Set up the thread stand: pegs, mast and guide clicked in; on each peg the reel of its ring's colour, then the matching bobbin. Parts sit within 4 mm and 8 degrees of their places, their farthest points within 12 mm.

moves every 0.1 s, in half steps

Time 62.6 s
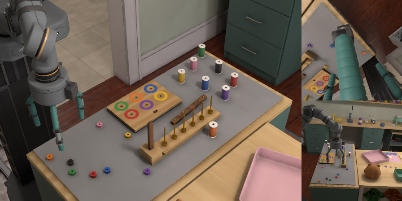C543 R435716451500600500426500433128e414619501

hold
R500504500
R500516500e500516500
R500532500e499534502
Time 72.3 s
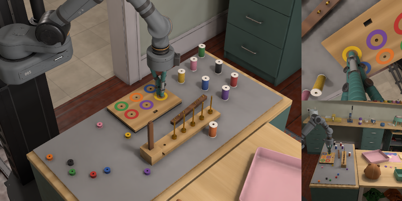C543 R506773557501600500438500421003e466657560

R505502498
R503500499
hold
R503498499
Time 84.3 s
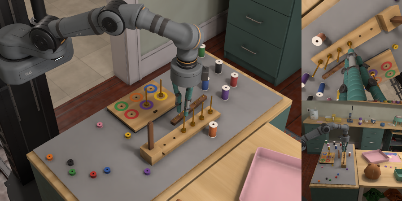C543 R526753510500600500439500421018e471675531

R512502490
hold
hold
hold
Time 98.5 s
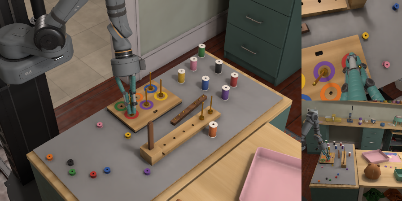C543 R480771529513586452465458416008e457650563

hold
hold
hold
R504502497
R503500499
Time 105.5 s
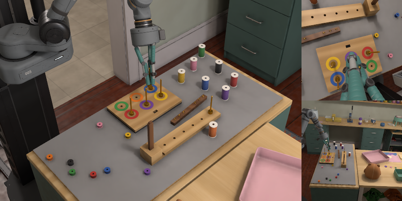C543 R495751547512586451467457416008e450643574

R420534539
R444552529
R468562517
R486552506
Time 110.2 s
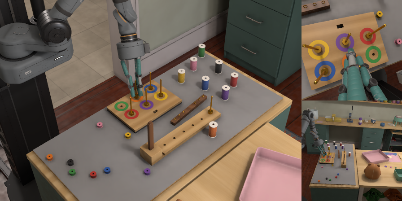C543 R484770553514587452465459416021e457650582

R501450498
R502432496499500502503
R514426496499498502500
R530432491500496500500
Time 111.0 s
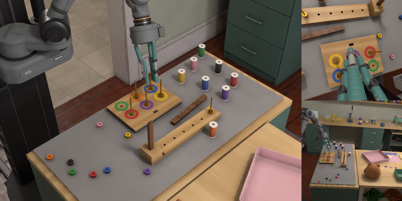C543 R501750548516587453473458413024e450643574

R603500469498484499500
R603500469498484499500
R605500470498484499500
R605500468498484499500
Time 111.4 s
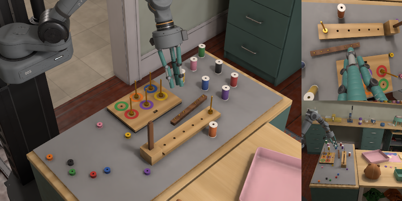C543 R524750541520587455484458411024e461651570

R605500468499484497500
R605500470499484497500
R597500470498486499500
R587502474498488499500
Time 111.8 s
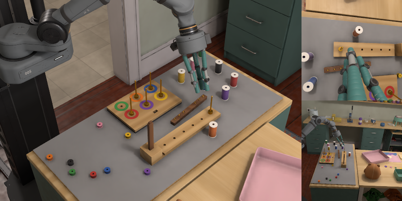C543 R545750535524587457493457410024e473664566

R564502482499490497500
R538500488499492497500
R518498496
hold
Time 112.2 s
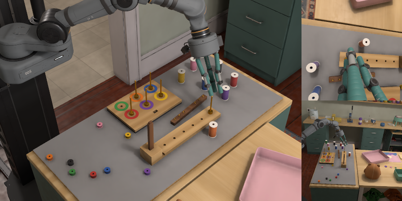C543 R554750532527587458498457410024e477672564

hold
hold
R501512498
R501528498
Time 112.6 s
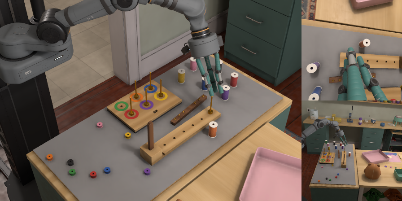C543 R555751532527587458498457410024e478673564

R501548498500502500500
R501564498
R500572500
R500568500
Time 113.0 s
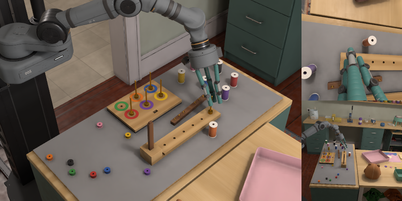C543 R555764531527587458497457410024e480679563

R499548502
R499526502500498500476
R500512500
R500508500
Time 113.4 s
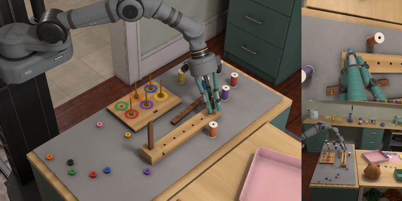C543 R555771532527587458498457410019e481683563

R500504500
hold
hold
hold
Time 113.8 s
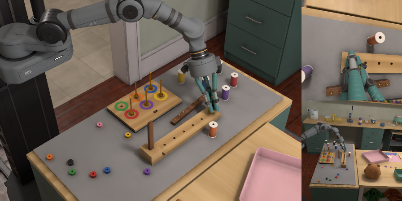C543 R555771532527587458498457410009e481683563

hold
hold
R500488500
R500472500
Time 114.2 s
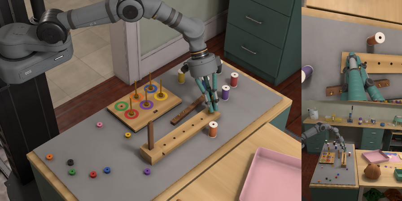C543 R555771531527587458498457410007e481682563

R493450501500502500500
R481434501
R454436505500502500500
R428448507500504500500
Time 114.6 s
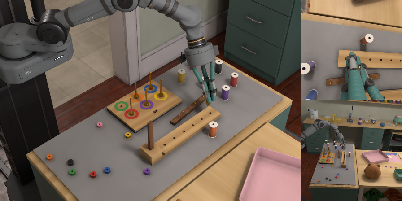C543 R550758532527586458497457410007e476670563

R409462508499506502500
R400472510501508503500
R397478511501508503500
R395478510501508503500
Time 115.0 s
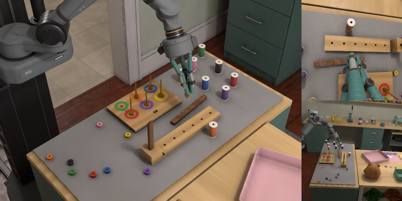C543 R529751534526586457493457410007e463652564

R393478509501508503500
R395480510498508504500
R395480510498508504500
R397484511501508503500e435460511
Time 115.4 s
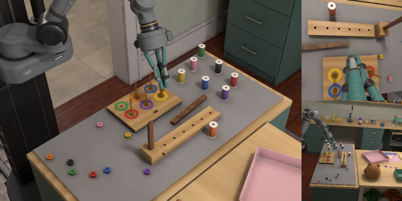C543 R506746537524586455489456411007e447641565

R397502511501508503500
R401524511499508502500
R414548509499506502500
R426562508501506503500
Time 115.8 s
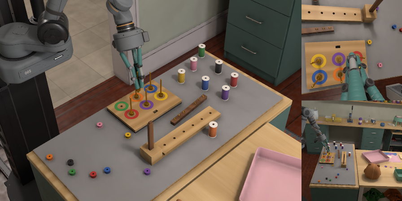C543 R487749539522586454485456411007e439637568

R443556506e522520496
R458544503e513522489
R463536501502504501500e506520492
R467532503e504520497
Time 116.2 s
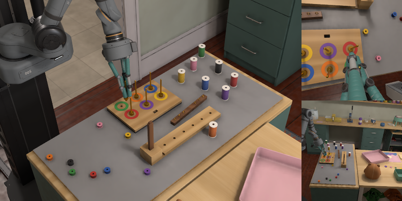C543 R475761540520586453483456412007e443641567

R475526505502502501500
R482520504
R490512502
hold
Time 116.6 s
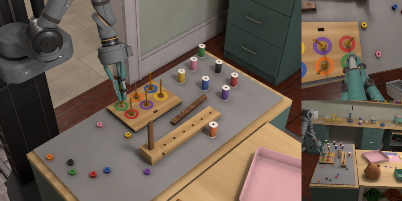C543 R471765540520586453482456412007e444644568

hold
hold
R501502503501500498500
R499504502
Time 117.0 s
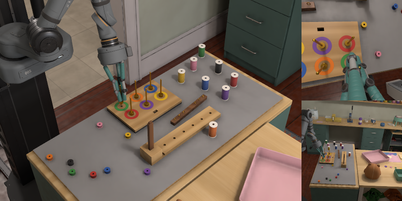C543 R471766541520586454482457412007e444644568

R499504502504500497500e490504490
R499504502e488504489
R498508499503500499500e497508494
R500512500e500510496
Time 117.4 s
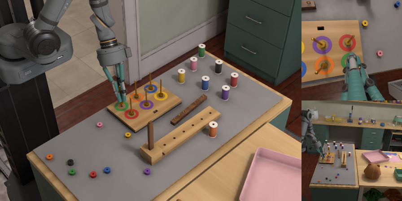C543 R470767541521587455481459411007e442646567

R502514501e504512500
R500516500e504516500
R500520500e506522501
R501526498e509524500
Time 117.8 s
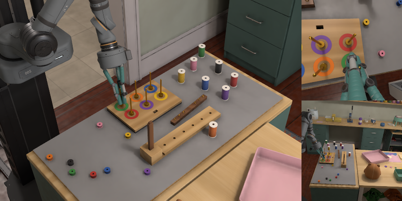C543 R470770541521587455481459411007e443649567

R501530498e509528500
R501530498e505524496
Re505524498
hold
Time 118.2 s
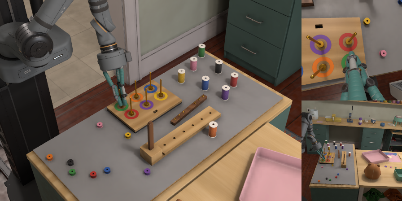C543 R470771540521587455480459411007e443650566

hold
hold
R503520499
R502512501
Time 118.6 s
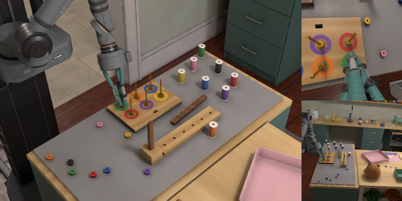C543 R470771540521587456481459411007e443650566

R502504501
R501498503e492502498
R499496502e488500493
Re491498495
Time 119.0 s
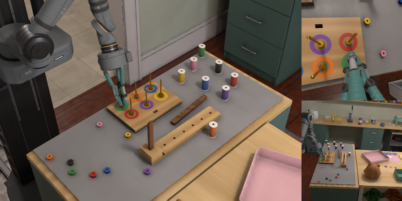C543 R470771541521587455481459411007e441650566

hold
hold
R501496503500500500513
hold
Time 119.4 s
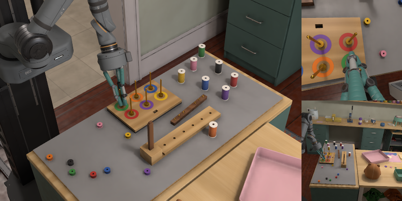C543 R470771540521587455481459411007e441650566

hold
hold
hold
hold
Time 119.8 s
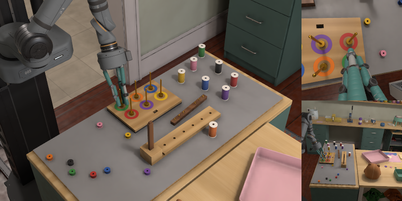C543 R471771541521587455481459411021e441650566

hold
hold
R498490499
R501474498
R503450499e467464480
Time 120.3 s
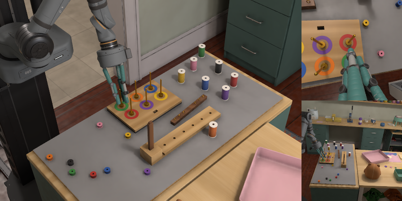C543 R471767541521587455481459411021e440648565

R500432500e448458470
R498420499e435458461
R499416497500502500506e437460462
R506420489502504501500
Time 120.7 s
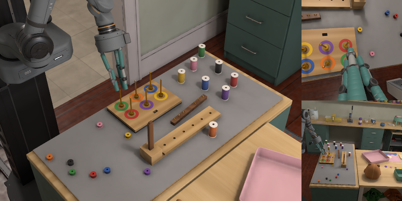C543 R470749540521587456480460411026e426638557

R514428478504508502500
R523446453511516501500
R531466428517524502500
R538480416521528502500
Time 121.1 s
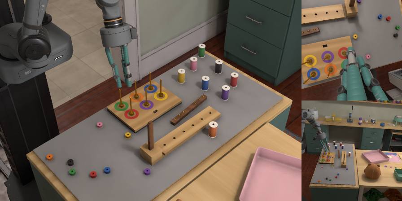C543 R476739529514592463469469410027e420635547

R542488416521528502500
R542490416520528501500
R541490415520528501500
R539490414521528500500
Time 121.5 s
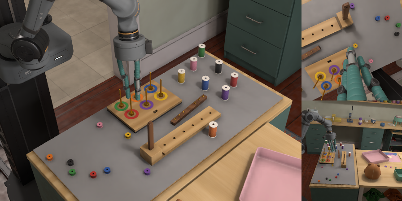C543 R485736510505597477450483415027e427638536

R541490415521528500500
R542490416520528501500
R541492418518528500500
R538494425516524500500
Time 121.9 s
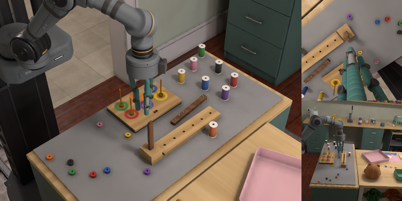C543 R493734492500600493433495426027e439647522

R532496435516520500500
R523498456510514498500
R516500474503508499500
R508500493500504500500
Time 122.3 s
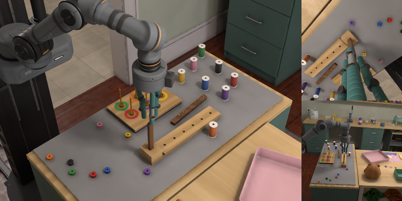C543 R498734484500600501426500433027e447657513

R503500499
hold
hold
R499506497500496500500
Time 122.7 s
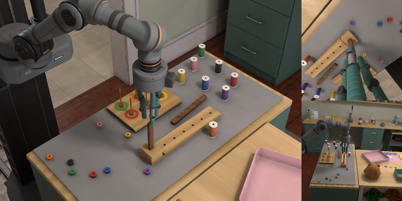C543 R498734484500600500426500433027e447657513

R499516497500494500500
R501536498498496499500
R500554500
R499566502
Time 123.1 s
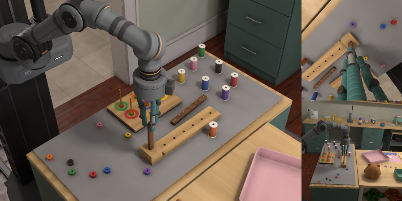C543 R498743483500600500428500431027e447659512

R500568500
R500568500
R500568500
R500566500
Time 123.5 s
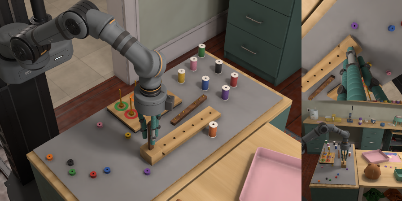C543 R498759483500600500428500431027e449663510

R500558500
R500540500
R500522500501498498472
R500510500
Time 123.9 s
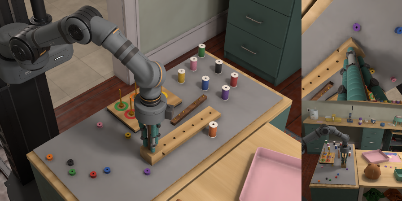C543 R498767483500600500428500430023e451667509

R500506500500500500500
hold
hold
hold
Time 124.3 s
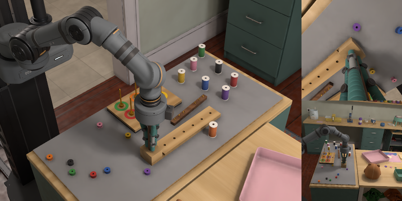C543 R498767483500600500428500430012e451667509

R501488498
R501472498
R500446500
R499428502
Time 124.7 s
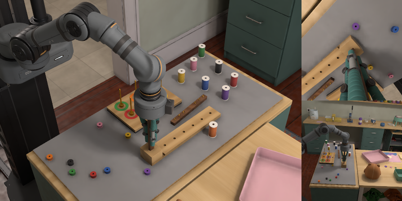C543 R498759483500600500428500430012e450664509

R500426504
R502438510
R503472524
R503504545
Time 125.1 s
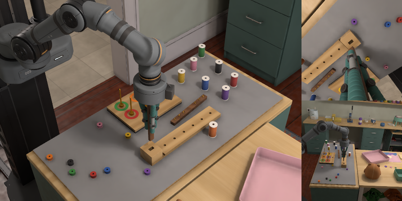C543 R498749487500600500428500430012e448659513

R505526568500502500500
R505534589
R506530600500502500500e503488545
R508522604
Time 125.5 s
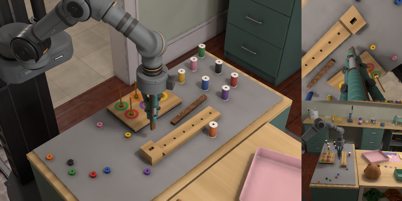C543 R499755507500600499427500432012e449656522

R507520606
R507520606502502501500
R507518597
R505516584
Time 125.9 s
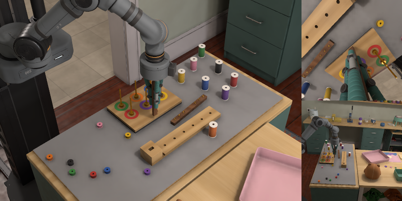C543 R501759529500600500426499432012e451654533

R503512558
R503506533501502498500
R501504514
hold
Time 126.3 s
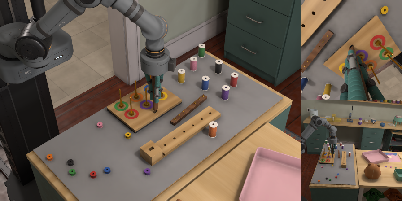C543 R501761535500600500426500433012e452654538

hold
hold
R498506499500498500500
R498514499500496500500
R500518500
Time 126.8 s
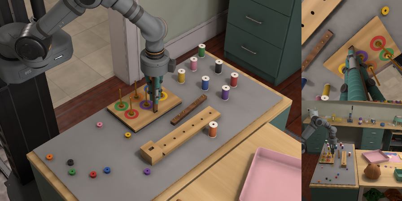C543 R501762535500600500427500432012e453655538

R500518500
R500518500
R500522500
R500528500
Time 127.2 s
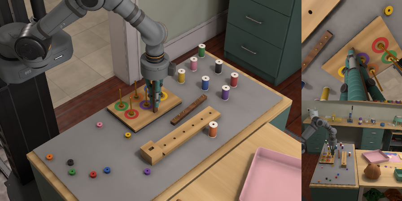C543 R501766535501600500427500432012e454656538

R498536499
R498550499
R499560497
R498560499
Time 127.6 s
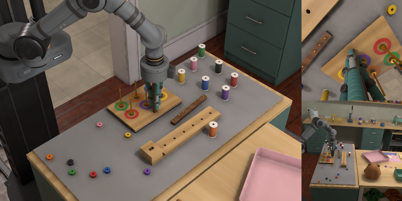C543 R501770536501600500427500432013e456659538

R498552499
R499542497
hold
hold
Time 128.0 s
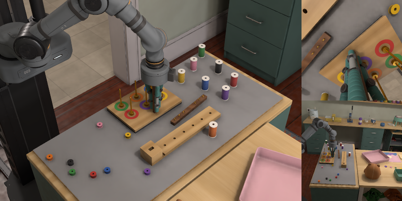C543 R501772536501600500427500432011e457660538

R498526499
R498516499
R498506499
R498498499
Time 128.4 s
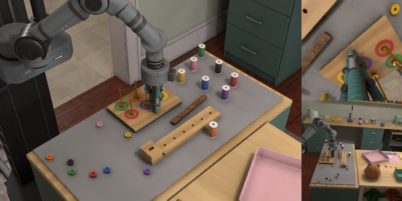C543 R501772536501600500427500432011e457660538

R498496499
hold
hold
R498496499502500501513
hold
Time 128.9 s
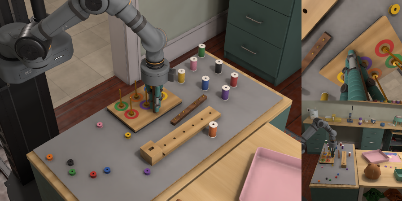C543 R501772536501600500427500432013e457659538

hold
R501500498500500500500
hold
hold
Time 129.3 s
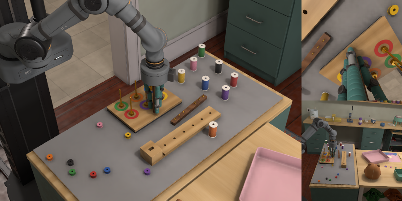C543 R501772535500600500427500432025e456659537

R499500502
hold
hold
hold
R500488500
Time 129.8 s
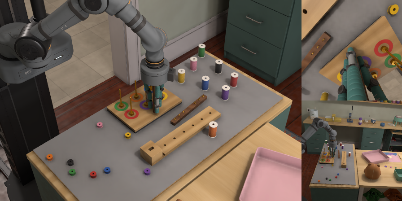C543 R501772535500600500427500432025e456659537

R500472500
R500450500
R500432500
R500420500
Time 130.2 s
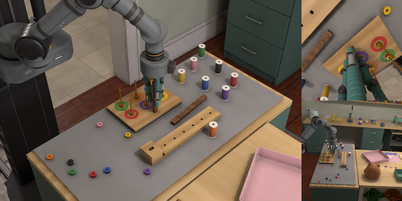C543 R501761535501600500427501432025e452654538

R500416500
R501416498
R500416500
R502418501
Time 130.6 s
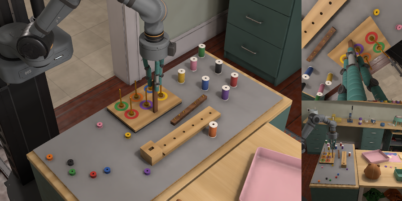C543 R501742535501600500427501432025e446647539

R506424501499496502521
R519444503499490502500
R533470506499482502500
R550496508499474502500
